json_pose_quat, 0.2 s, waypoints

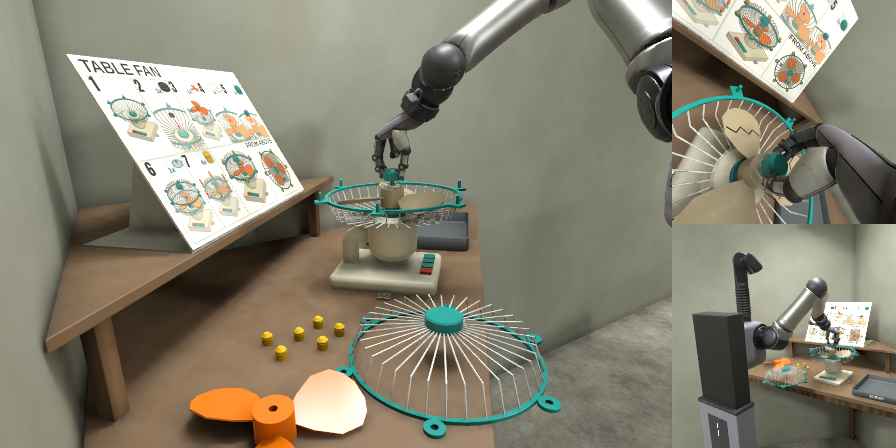R 485 -234 972, 0 0 -100, 87 -50 0, 24, tips 12 20 104, 21 56 106, 5 57 105, -8 35 47. Base. Camera 349 541 1096, 30 -92 -27, -95 -30 -4
{"arm": {"position": [0.485, -0.234, 0.972], "rotation": [0.002, -0.865, -0.501, 0.001], "gripper": 0.024, "thumb": [0.012, 0.020, 0.104], "index": [0.021, 0.056, 0.106], "middle": [0.005, 0.057, 0.105], "ring": [-0.008, 0.035, 0.047]}, "base": [0.000, 0.000, 0.000]}

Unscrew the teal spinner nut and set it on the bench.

{"arm": {"position": [0.489, -0.227, 1.004], "rotation": [0.002, -0.868, -0.497, 0.001], "gripper": 0.009, "thumb": [0.015, 0.043, 0.096], "index": [0.018, 0.042, 0.101], "middle": [0.005, 0.043, 0.100], "ring": [-0.008, 0.036, 0.046]}}
